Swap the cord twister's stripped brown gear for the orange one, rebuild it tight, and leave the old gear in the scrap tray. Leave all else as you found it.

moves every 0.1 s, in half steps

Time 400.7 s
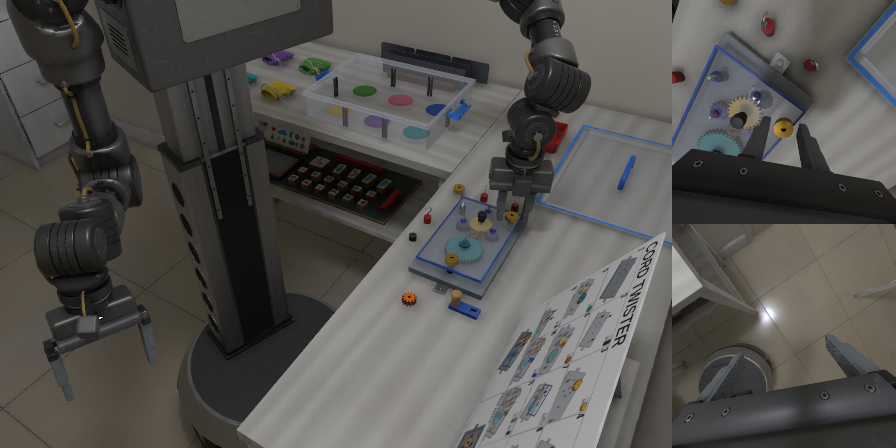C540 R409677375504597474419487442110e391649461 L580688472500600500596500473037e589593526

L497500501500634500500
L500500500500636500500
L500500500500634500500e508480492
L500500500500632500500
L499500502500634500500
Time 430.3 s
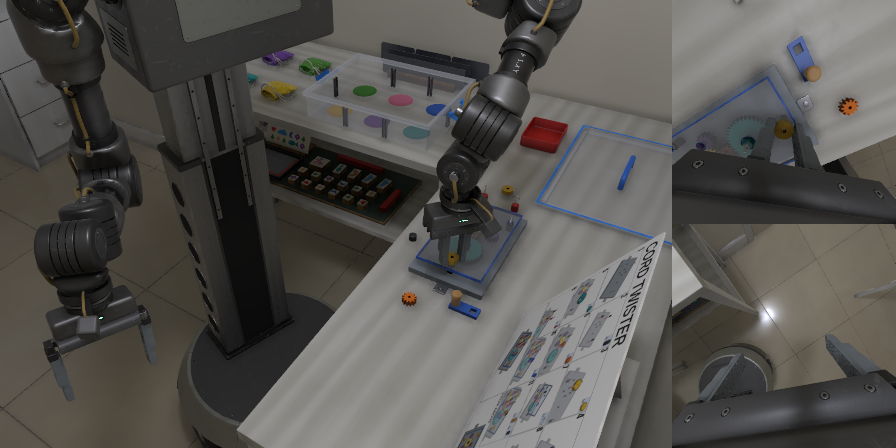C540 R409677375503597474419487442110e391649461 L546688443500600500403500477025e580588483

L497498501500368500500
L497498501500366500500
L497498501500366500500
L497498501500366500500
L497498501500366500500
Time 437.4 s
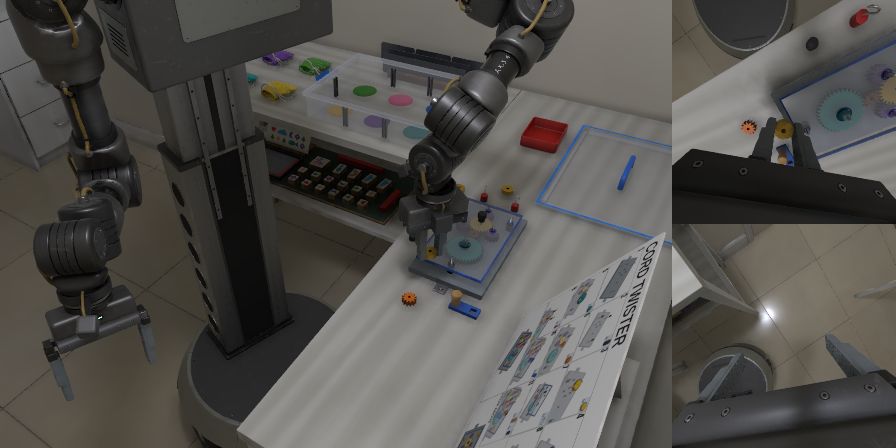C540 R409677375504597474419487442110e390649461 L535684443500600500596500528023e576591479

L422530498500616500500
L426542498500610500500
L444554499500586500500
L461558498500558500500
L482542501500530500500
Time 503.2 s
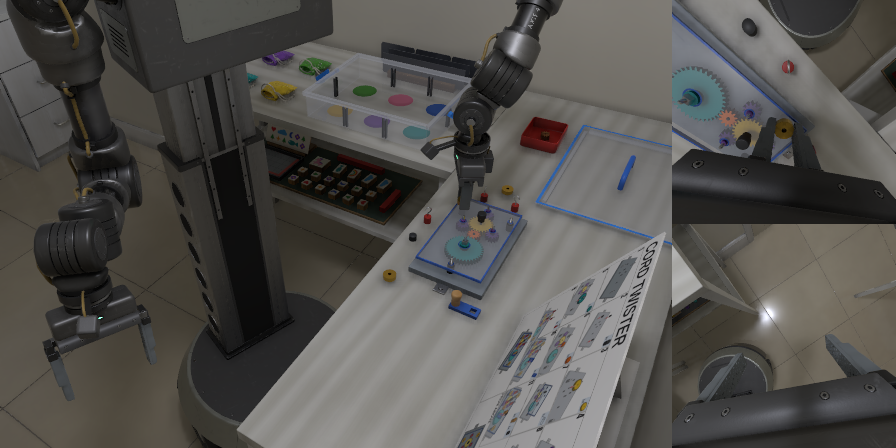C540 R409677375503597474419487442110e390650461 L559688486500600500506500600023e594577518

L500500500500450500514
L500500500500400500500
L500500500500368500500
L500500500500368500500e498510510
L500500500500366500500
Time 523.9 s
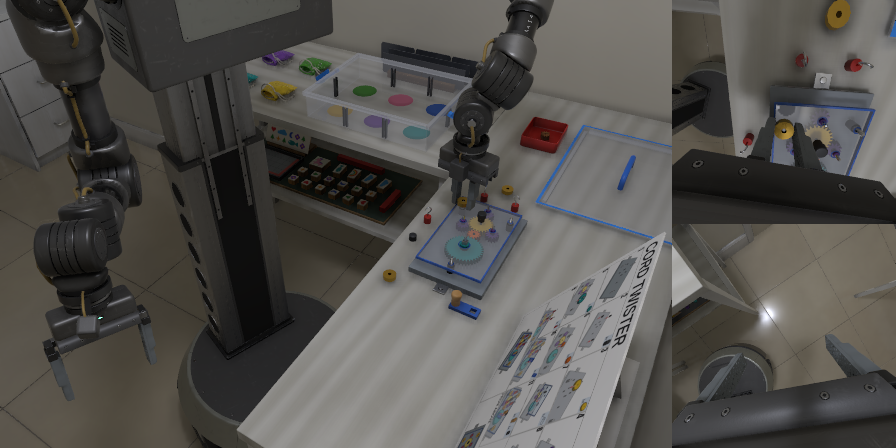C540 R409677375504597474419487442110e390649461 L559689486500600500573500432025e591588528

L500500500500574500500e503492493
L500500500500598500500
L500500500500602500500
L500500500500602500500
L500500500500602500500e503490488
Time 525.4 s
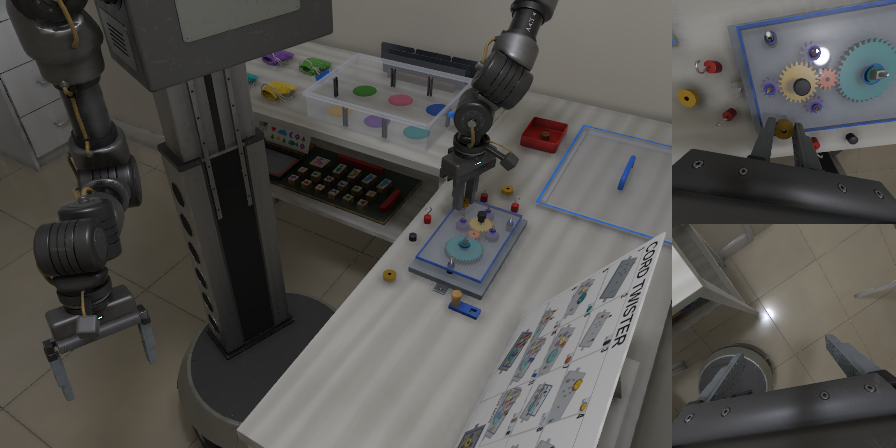C540 R409677375504597474419487442110e390649461 L559689486500600500418500442025e593583524

L500502500500542500500
L500502500500540500500
L500502500500540500500
L500502500500542500500
L500502500500542500500
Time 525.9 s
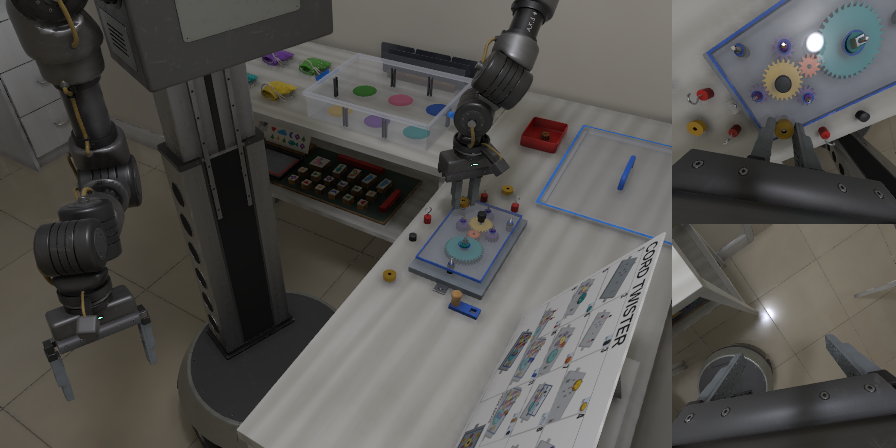C540 R409677375504597474419487442110e390649461 L559689486500600500403500477025e593583523

L500500500500542500500
L500500500500540500500
L500500500500540500500
L500500500500540500500
L500500500500542500500
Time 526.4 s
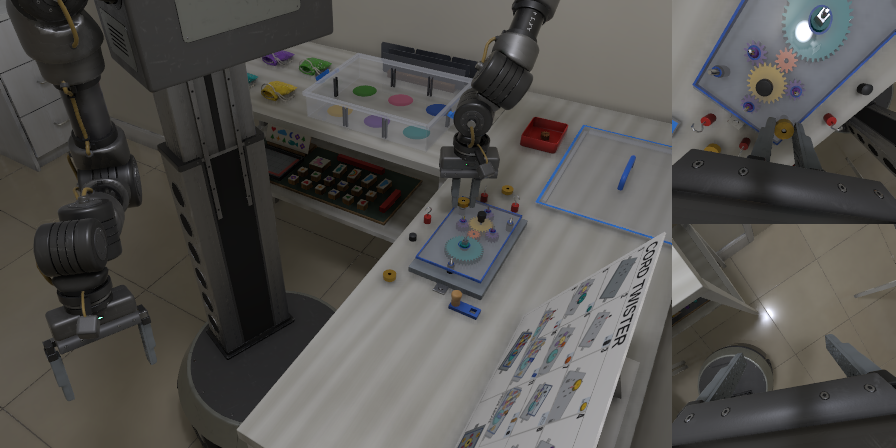C540 R409677375504597474419487442110e390649461 L559689486500600500401500512025e593582523

L500500500500542500500e500494489
L500500500500542500500
L500500500500542500500
L500500500500540500500
L500500500500530500500
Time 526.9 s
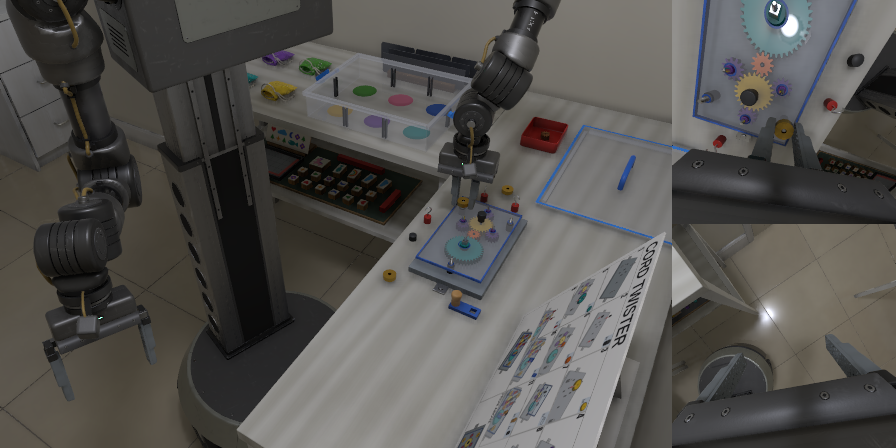C540 R409677375504597474419487442110e390649461 L559689486500600500411500545023e593581521

L500500500500520500500
L500500500500516500500
L500500500500516500500
L500500500500516500500
L500500500500514500500
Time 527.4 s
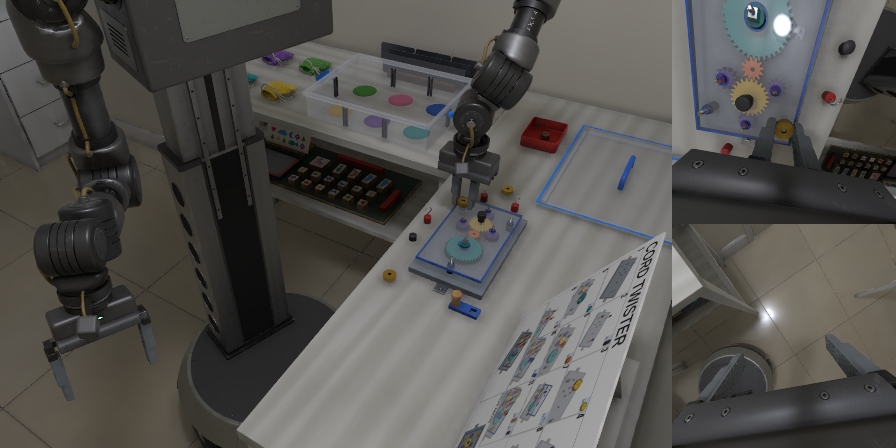C540 R409677375504597474419487442110e390649461 L559689486500600500418500558023e593581521

L500500500500514500500
L500500500500496500500
hold
hold
hold
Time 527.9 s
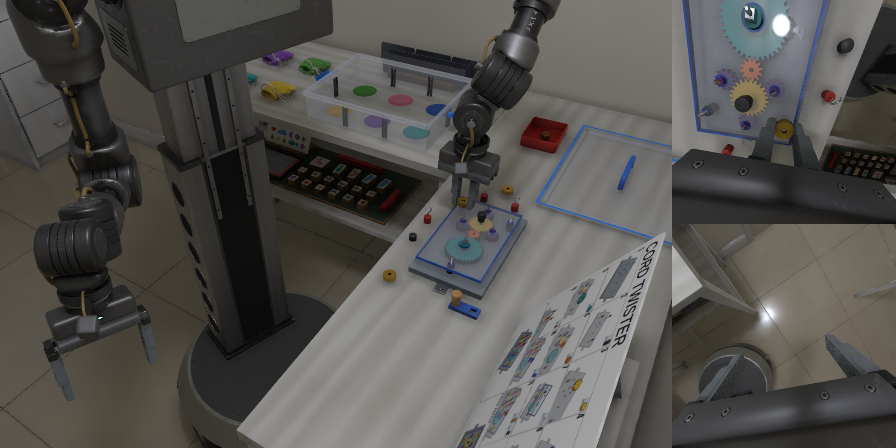C540 R409677375504597474419487442110e390649461 L559689486500600500419500558023e593581521

hold
L500500500500506500500
L500500500500514500500
hold
L500500500500508500500
hold
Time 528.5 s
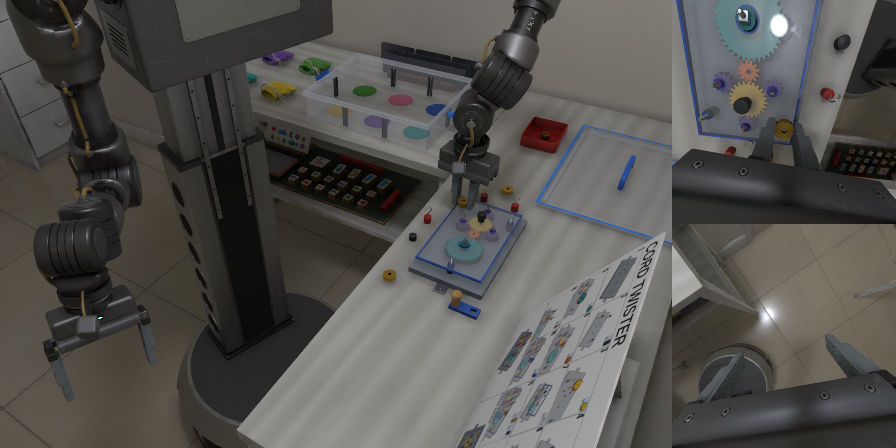C540 R409677375504597474419487442110e390649461 L559689486500600500422500563023e593581521

hold
L500500500500502500514
hold
hold
hold
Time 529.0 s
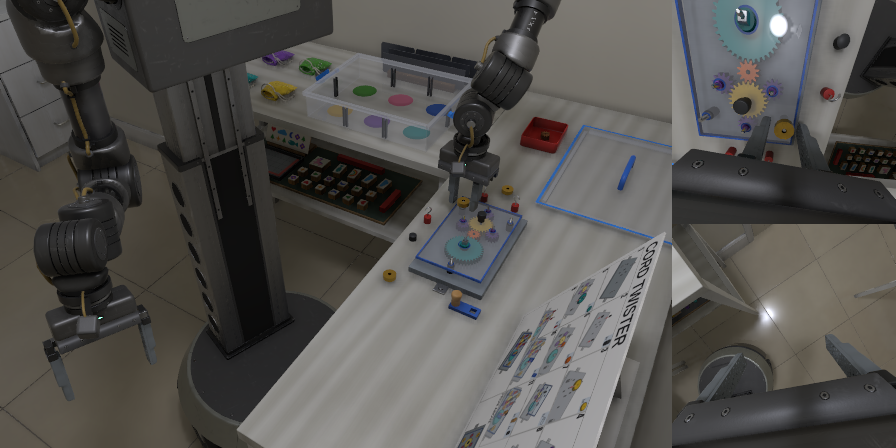C540 R409677375503597474419487442110e390649461 L559689486500600500423500563037e593581521

L500496500500500500500
L503478503500490500500
L510462507500476500500
L523464517500446500500
L534478526500416500500
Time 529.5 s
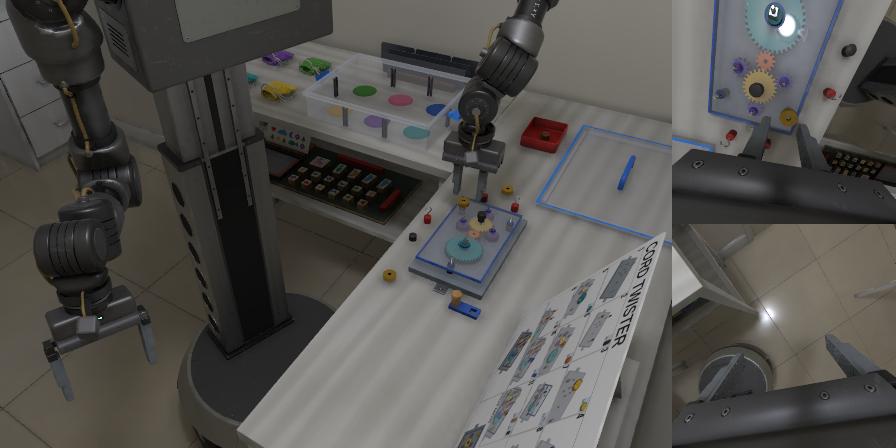C540 R409677375504597474419487442110e390649461 L561684487500600500413500549037e595577525

L542492534500398500500e501486553
L544498535500390500500e499488552
L544502533500390500500e498490549
L544502533500388500500
L544504533500388500500
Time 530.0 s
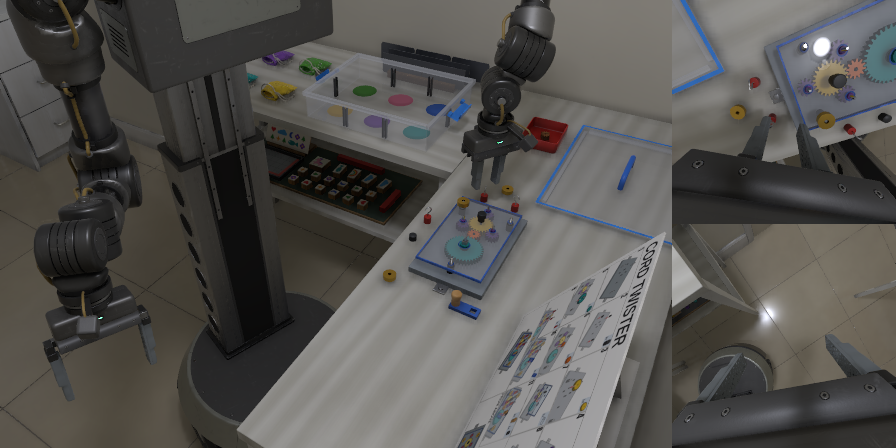C540 R409677375504597474419487442110e390649461 L572683496500600500411500454037e595575538

L544504533501390498500
L544508533501390498500
L544512533500390500500
L543514530500392500500e493498530
L539518530500398500500e494500524
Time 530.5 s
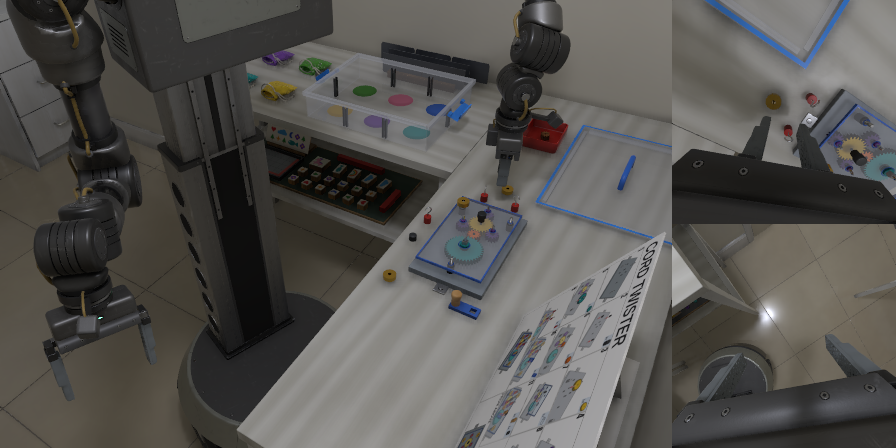C540 R409677375504597474419487442110e390649461 L583686503500600500482500402037e593574548

L534526526500414500500e495504515
L526530520500436500500
L515522511500464500500
L505510502500484500500
hold
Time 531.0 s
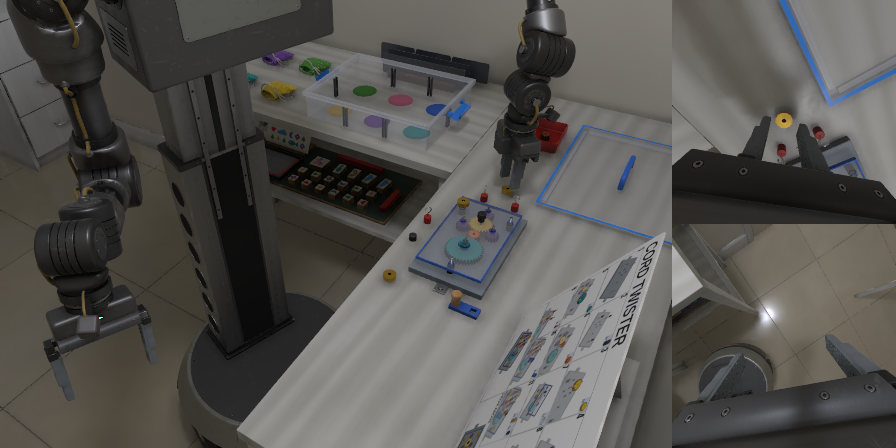C540 R409677375503597474419487442110e390649461 L588690507499600500522500402037e592576550

L498500499
hold
hold
hold
L500526500
L498546499
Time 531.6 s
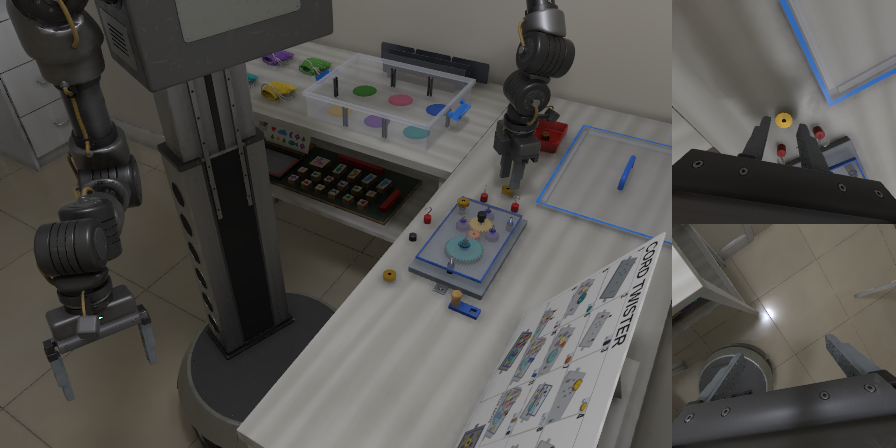C540 R409677375504597474419487442110e390649461 L588692507500600500522500402037e592577549

L498544499500502500500
L500522500
hold
hold
hold
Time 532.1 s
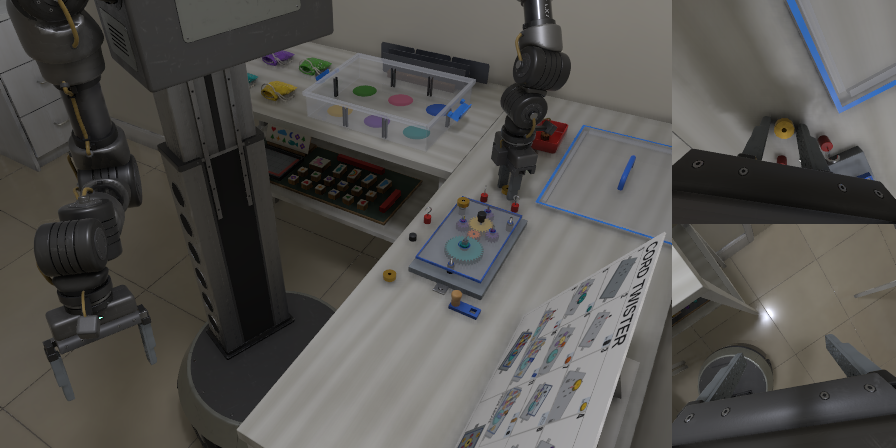C540 R409677375504597474419487442110e390649461 L588698507500600500521500402037e592580547

L501500498501500498463
L501500498
L500500500500500500500
hold
hold
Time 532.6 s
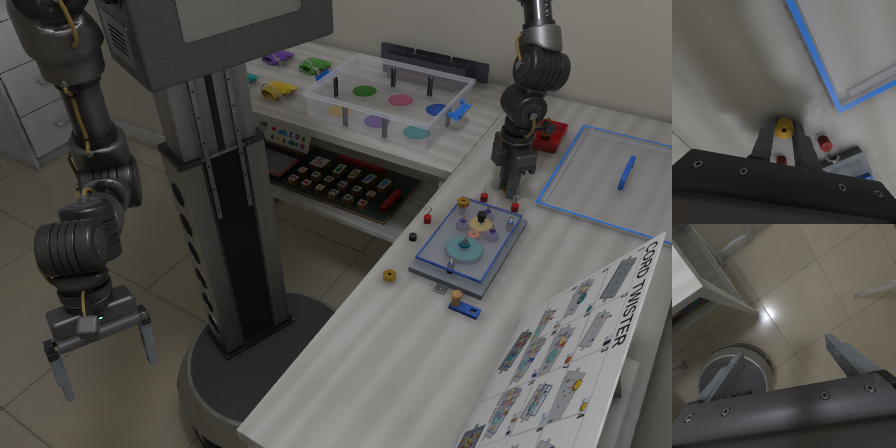C540 R409677375503597474419487442110e390649461 L588698507500600500521500402024e592580547

hold
hold
hold
L499470497500496500500
L499442493500488500500
L497428477500454500500
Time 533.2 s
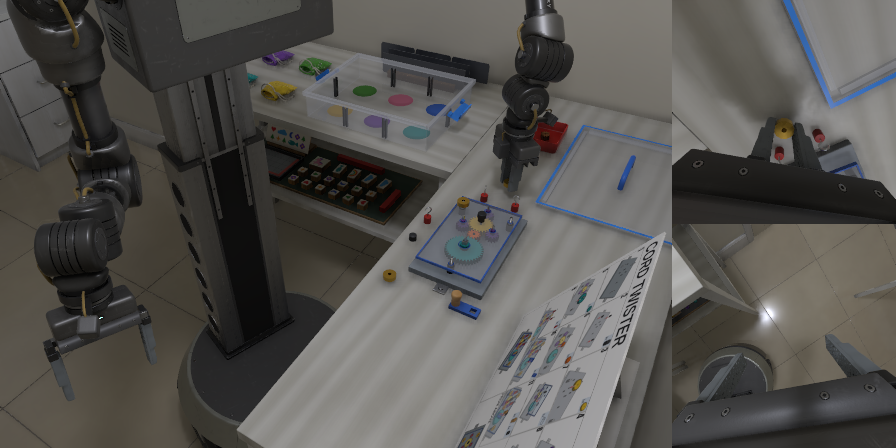C540 R409677375503597474419487442110e390649461 L588691506500600500526500404024e592578549

L491440461500418500500
L489456447500392500500e509492471
L488470442500386500500
L490480443502384501500
L488486442500382500500
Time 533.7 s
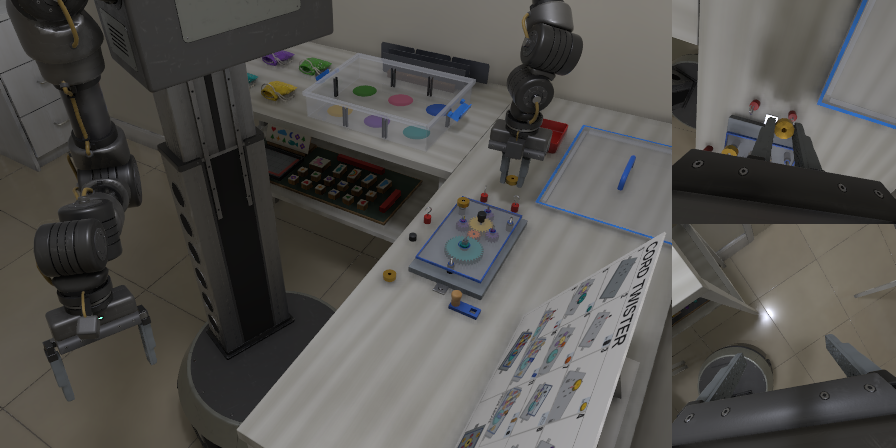C540 R409677375503597474419487442110e390649461 L585682495500600500587500451024e594576543

L490492443500382500500
L490494443500384500500e503514453
L488498442499384502500e502514451
L488500442500384500500
L489504445500386500500
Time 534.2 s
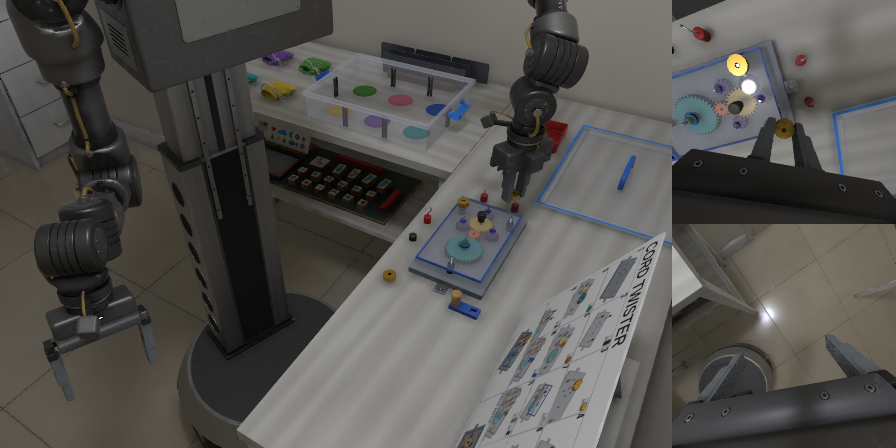C540 R409677375503597474419487442110e390649461 L582681480500600500584500554024e594580532

L492508450500392500500
L492516459500410500500
L494522469498434499500
L495518482498462499500
L499508493
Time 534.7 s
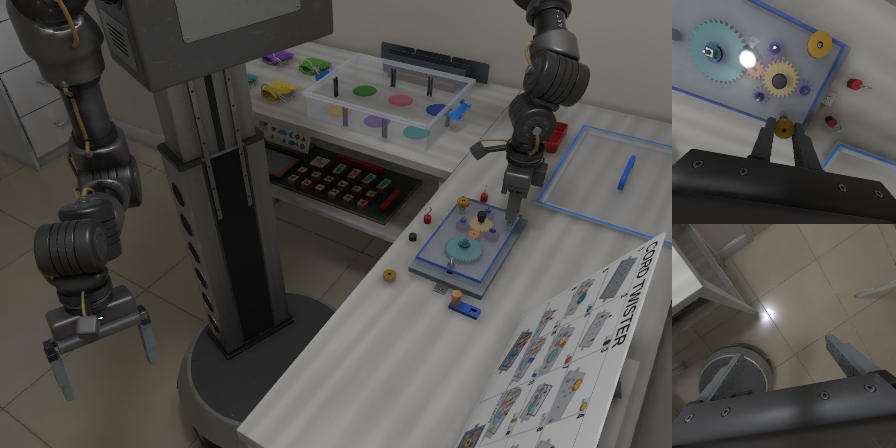C540 R409677375503597474419487442110e390649461 L580685472500600500541500591024e592586524

hold
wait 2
L500500500
L500502500
L500504500
L500508500
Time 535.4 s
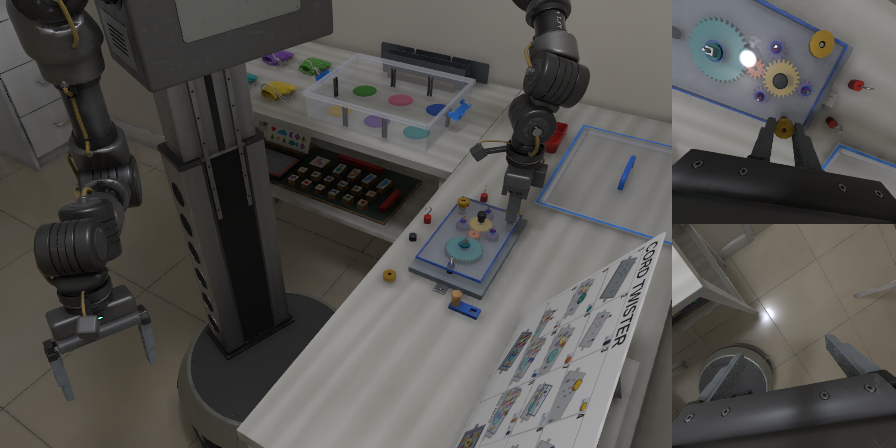C540 R409677375504597474419487442110e390649461 L580686472500600499541501591024e592587524

L500508500
L498510499
L498508499
L500510500
hold
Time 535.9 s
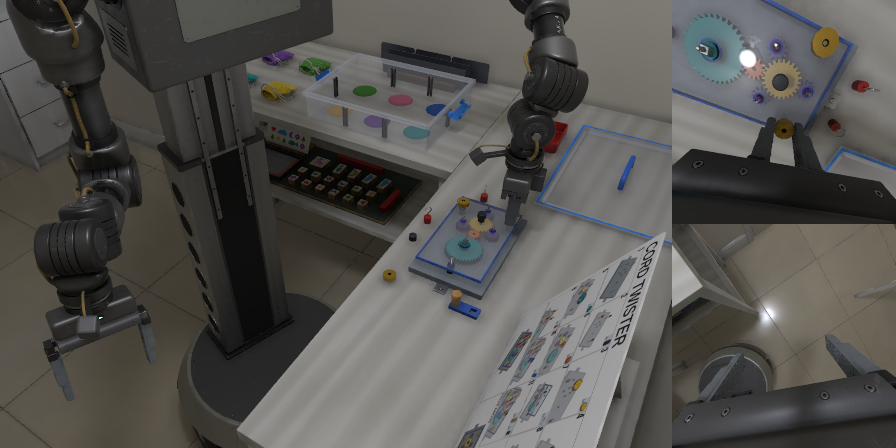C540 R409677375503597474419487442110e390649461 L580688472500600499541501591024e591588524

L500504500
L500500500
hold
hold
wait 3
L500500500500548500500
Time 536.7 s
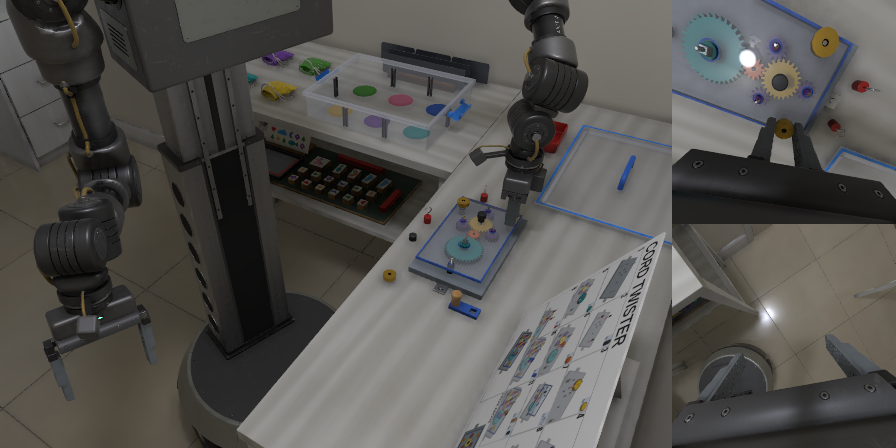C540 R409677375504597474419487442110e390649461 L580688472500600499541501591024e591588524

L500500500500596500500
L500500500501626498500
L500500500501628498500e507480485
L500500500501630498500
L500500500502630501500
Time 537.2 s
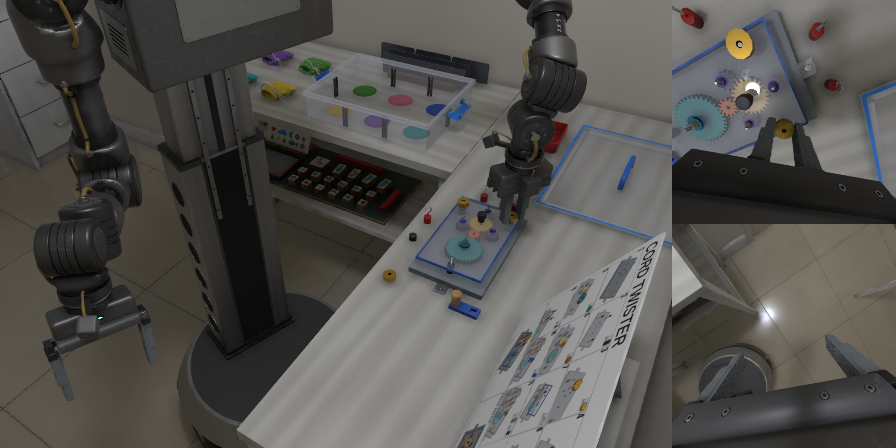C540 R409677375504597474419487442110e390649461 L580688472500600500598500522024e592585522

L500500500503632499500
L500500500501632498500e504484486
L500500500500630500500
L500500500500630500500
L500500500500630500500e505480485
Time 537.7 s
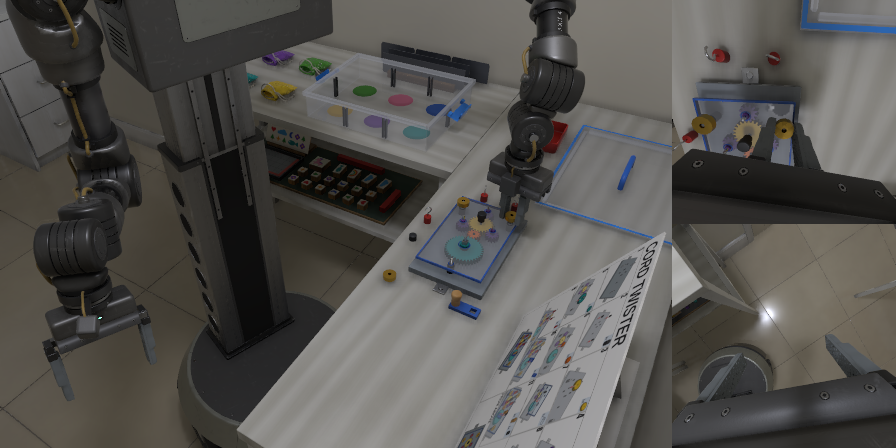C540 R409677375504597474419487442110e390649461 L580688472500600500564500423023e593581519

L500500500500630500500
L500500500500630500500
L500500500500630500500
L500500500500630500500e503478479
L501500498500630500500
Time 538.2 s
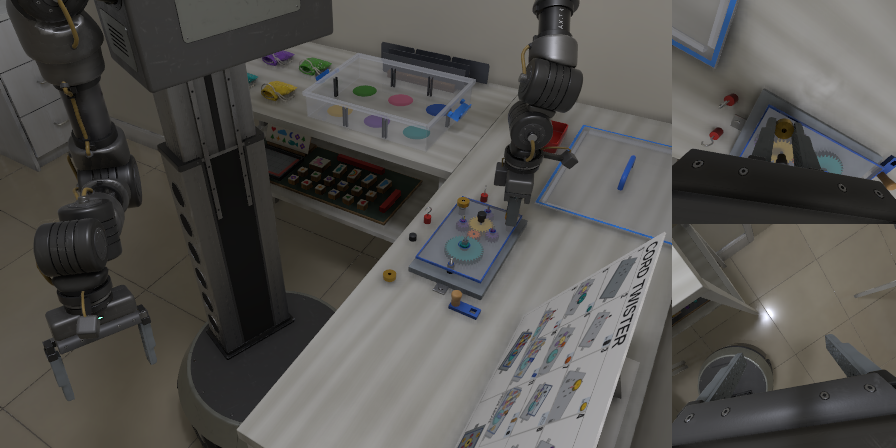C540 R409677375504597474419487442110e390649461 L580688472500600500462500408023e594577515

L501500498500630500500
L501500498500630500500e501494494
L501500498500632500500
L501500498500630500500e499504502
L501500498500630500500
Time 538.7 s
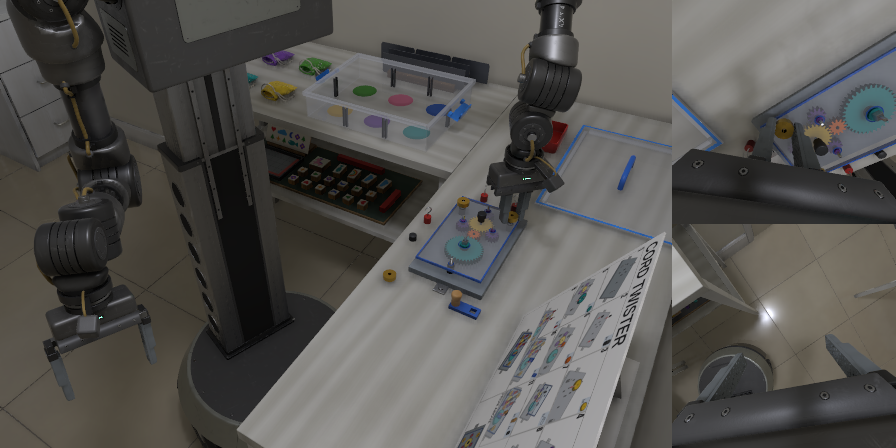C540 R409677376504597474419487442110e390649461 L580688472500600500400500492023e594574513

L501500498500630500500e499506506
L501500498500632500500
L501500498500630500500e499504502
L501500498500628500500
L501500498500622500500
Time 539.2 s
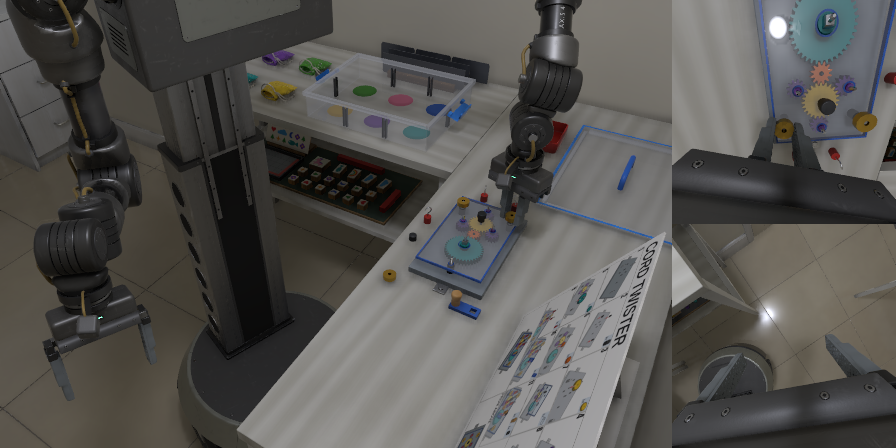C540 R409677375504597474419487442110e390649461 L580688472500600500446500584023e594575513

L500500500500582500500
hold
hold
hold
L500500500500452500514
